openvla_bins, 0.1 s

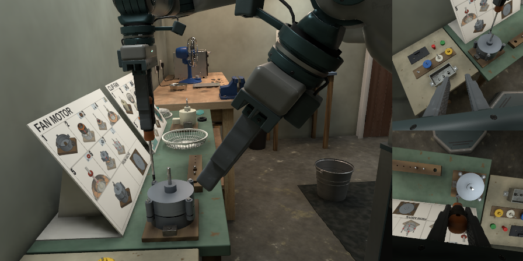R -108 -21 648, 6 95 30, -4 30 -95, 32. L 27 56 393, -46 73 51, 47 -29 83, 35. Base. Camera 403, -5 -95 -30

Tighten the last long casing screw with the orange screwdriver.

128 129 128 127 106 121 44 128 128 128 128 128 128 70 128 128 128
